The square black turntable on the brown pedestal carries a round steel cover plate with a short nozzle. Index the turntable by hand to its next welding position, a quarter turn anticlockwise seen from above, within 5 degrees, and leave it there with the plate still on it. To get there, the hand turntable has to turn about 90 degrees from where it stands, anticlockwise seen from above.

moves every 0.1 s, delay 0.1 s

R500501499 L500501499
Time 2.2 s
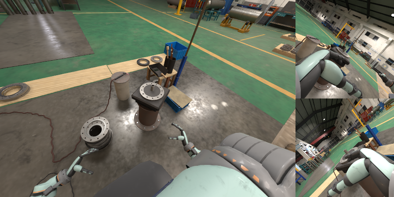C549 R553651313407504536536498593080t513490603i518589604m503590605e612600237 L444653271599506510509504401081t513510603i518411604m503411605e396606192

R496501506500501497500
R490501517499502492500 L500502500
R483501526499503487500
R478500533499503484500
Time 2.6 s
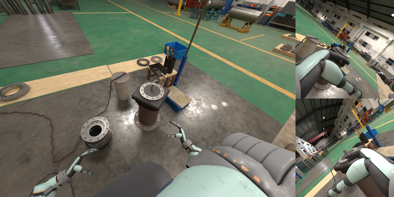C549 R550651317408510537537497593080t513490603i518589604m503590605e611601237 L444653270599506510509504401081t513510603i518411604m503411605e396606192

R475500537498504482500
R475500538498505481500
R475500537498504482500
R475500537498504482500
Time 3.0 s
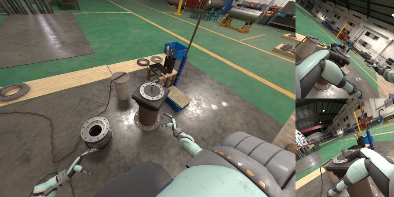C549 R538651335417537542540488591080t513490603i518589604m503590605e597612235 L444653271599506510509504401081t513510603i518411604m503411605e397606192

R475501537498505481500
R475502537498505481500e428525516
R474502537498505481500e440517526
R474501538498505482500e451511533
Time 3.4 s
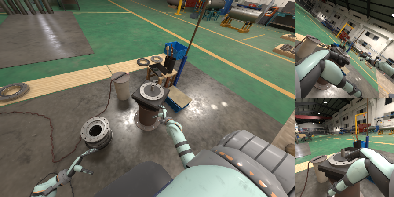C549 R529652349431556545541480589080t513490603i518589604m503590605e569626239 L445653270599506510509504401081t513510603i518411604m503411605e397606192

R475500536498505483500e461507535
R478500532498504484500e470503534
R482500526499503487500e479501529
R487501519500502490500e487500523
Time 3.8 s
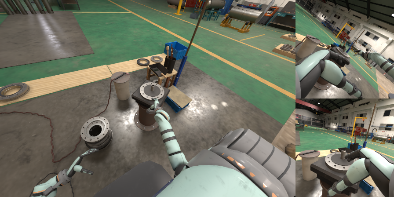C549 R518652366452575546540471587080t513490603i518589604m503590605e552629253 L445653270599506510509504401081t513510603i518411604m503411605e397606192

R492501512500502494500e494500515
Re498499507
hold
hold
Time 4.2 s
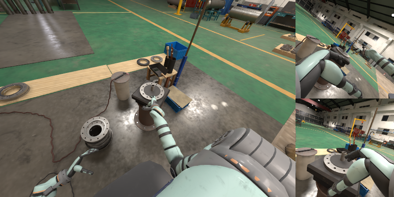C549 R515652371459578547540469586080t513490603i518589604m503590605e549629260 L445653270599506510509504401081t513510603i518411604m503411605e397606192

hold
L500501500
hold
R501502500
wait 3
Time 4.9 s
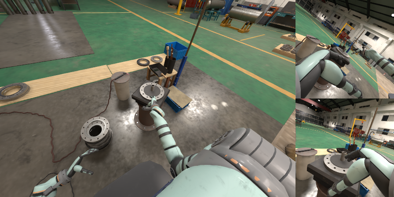C549 R515652371459578547540469586080t513490603i518589604m503590605e549629260 L445653270599506510509504401081t513510603i518411604m503411605e397606192

R501504500 L500503500
R501509500e509507504 L501508500e494502499
R501515499e515515506 L501515499e491508499
R501521500499500500500e515522507 L500521500e489514499
R500525500e514524508 L500524500e490517500
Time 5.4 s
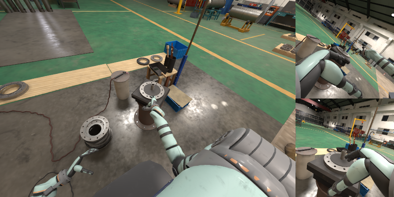C550 R516653369459578547540469586080t513490603i518589604m503590605e553629260 L446654269599506510509504401081t513510603i518411604m503411605e397606191

R500529499e514524507 L500529499499500500500e492520501
R501527499500500500500e513523506 L500527500e492519501
R501523500e511522507 L500523500e490518500
R500522500e510523506 L500521500e490517499
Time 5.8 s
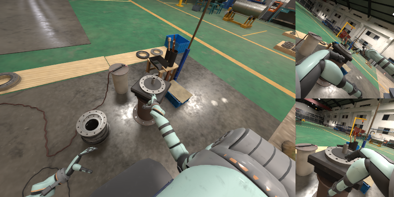C552 R521653363460579547540469586080t513490603i518589604m503590605e562628256 L449653263599506509509503400081t513510603i518411604m503411605e398604187

R501522500e509523506 L500521500e489517499
R501522500e510523506 L500522499500500499500e489517500
R500520500500500500500e510523507 L501521499e489517499
R500520500e510523507 L500520500e489517499
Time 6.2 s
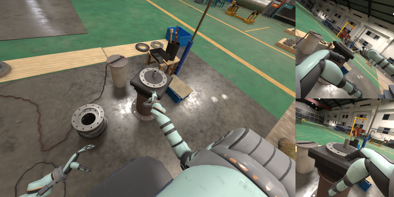C555 R525650357460579547541470586080t513490603i518589604m503590605e570625251 L453650258600505508508503400081t513510603i518411604m503411605e398601182

R500520499e510523507 L500521500e489517499
R501522500e508523506 L500523500e489518500
R501521500e505524505 L500521500e489517500
R500519500e503524504 L500520500e488516500
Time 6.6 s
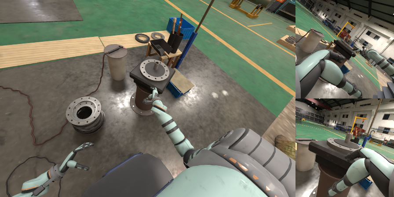C557 R530646350461579547541470586080t513490603i518589604m503590605e577622246 L457646251600505507507503400081t513510603i518411604m503411605e398598177

R500519500e502524503 L500520500e488516500
R500520500e501525503 L500519500501500500500e489517500
R500517500e502525504 L500518500e488516500
R500512500501500501500e503525505 L500514500e486513500
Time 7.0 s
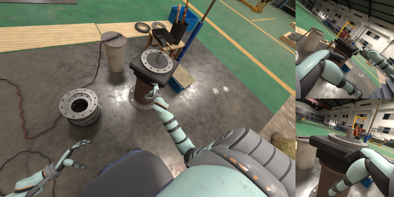C560 R535640343461579547542470585080t513490603i518589604m503590605e582619239 L460640245600505506506503400081t513510603i518411604m503411605e397593172

R500507501e502518504 L500507500501500500500e488506500
R500502501501500500500e500508503 L500502500501500501500
R501499499
L501502499
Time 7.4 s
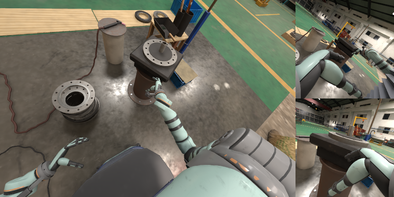C562 R539632338461578548544469585080t513490603i518589604m503590605e585616233 L463633240600506505505504400081t513510603i518411604m503411605e395587168

hold
R500504500
R503503500
R514503500
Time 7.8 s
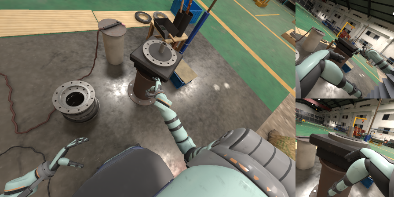C562 R538632338461578549543469584080t513490603i518589604m503590605e585616234 L463633241600506505505504400081t513510603i518411604m503411605e395587169

R524504500
R528504501
R529504501500499500500
R529503502e527487503
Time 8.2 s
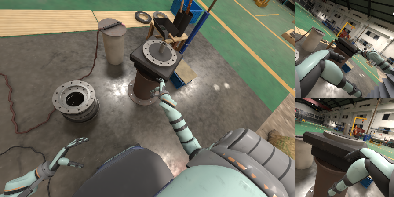C562 R547633338461578549543469585080t513490603i518589604m503590605e591613233 L463633241600506505505504400081t513510603i518411604m503411605e395587169

R530502504e527486504
R535502507500500500500e528484506
R540503511500499501500m498509498e531481508
R543503516m497511498e532478513
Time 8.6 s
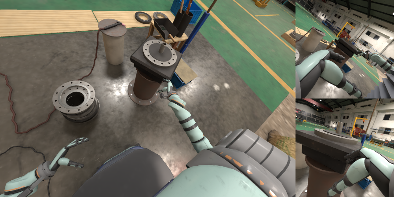C562 R560633340460578548542468585080t513490603i518587605m505582607e603607233 L463633241600506505505504400081t513510603i518411604m503411605e396587169

R545503521501499501500i500503499m497511498e531476518
R546502526m497510498e529474523
R545502531501499501500i500505498m498508498e526474529
R541503537501499501500i500507498m499507498e521475535
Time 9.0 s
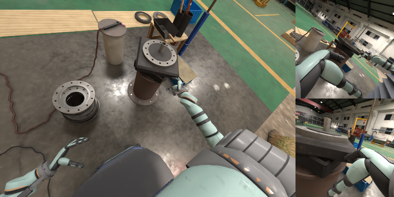C562 R576633346458577548540468586080t513489603i518586605m503588606e615598239 L463633241600506505505504400081t513510603i518411604m503411605e395587169

R537503541501499501500e516477540
R532502544502499502500i500508497m501500500e510478544
R526502545502499502500i500509497m502496501
R519501543502499501500m502495501
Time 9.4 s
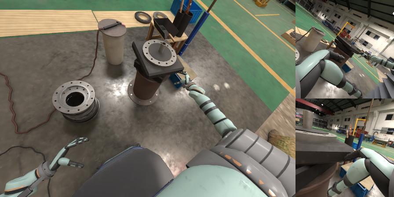C562 R594634365455575549539467586080t513489603i517586605m502595604e620590255 L463633241600506505505504400081t513510603i518411604m503411605e395587169

R514501540i502507497m501496501
R509501536501499500500
R506500532501499501500
R503501528
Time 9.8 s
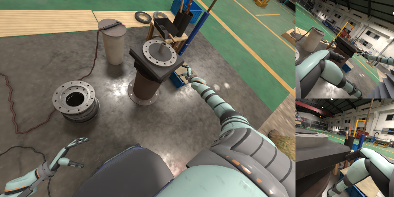C562 R601634382453572550538466586080t513489603i516591603m503590605e617584273 L463633241600506505505504400081t513510603i518411604m503411605e395587169

R501501524i503504499
R500500519i503503499
R499500515500499500500
R498501510i503500500
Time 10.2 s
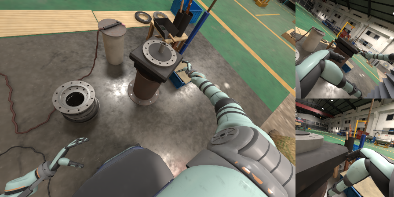C562 R602634393452572550538466586080t513489603i517592603m503590605e611581286 L463633241600506505505504400081t513510603i518411604m503411605e395587169

R500501504
R507501496i503499501
R516499488i502498501
R526492477i499497501
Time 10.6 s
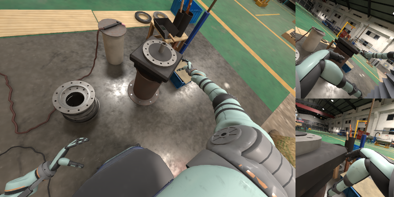C562 R603634395451571550538466586080t513489603i519592603m503590605e609580289 L463633241600506505505504400081t513510603i518411604m503411605e395587168

R530484468i498498501
R525475464
R517470465
R509471471
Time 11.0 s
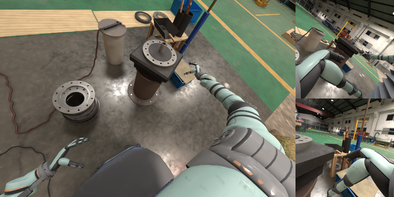C562 R614628384452572550538466586080t513489603i519590604m503590605e622573276 L463633241600506505505504400081t513510603i518411604m503411605e395587168

R504477479
R501488489
R500497496
hold
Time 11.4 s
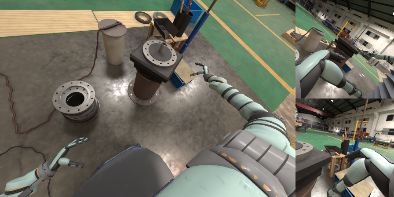C562 R618617373452572550538466586080t513489603i518590604m503590605e630566265 L463634241600506505505504400081t513510603i518411604m503411605e395588169

hold
hold
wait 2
R501500499
hold
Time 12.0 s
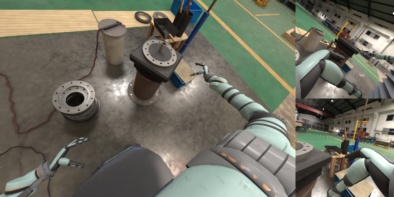C562 R618617373451572550538466586080t513489603i518590604m503590605e630566265 L463633241600506505505504400081t513510603i518411604m503411605e395587169

hold
hold
hold
hold
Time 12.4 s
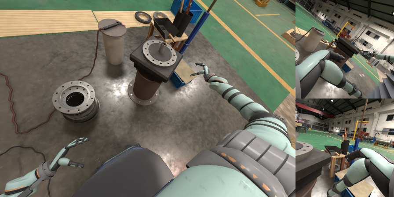C562 R618617373451572550538466586080t513489603i518590604m503590605e630565265 L463633241600506505505504400081t513510603i518411604m503411605e395587169

hold
hold
hold
hold
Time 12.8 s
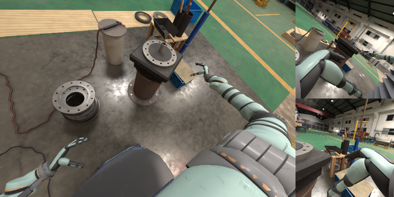C562 R618617373451572550538466586080t513489603i518590604m503590605e630565265 L463633241600506505505504400081t513510603i518411604m503411605e395587169

done
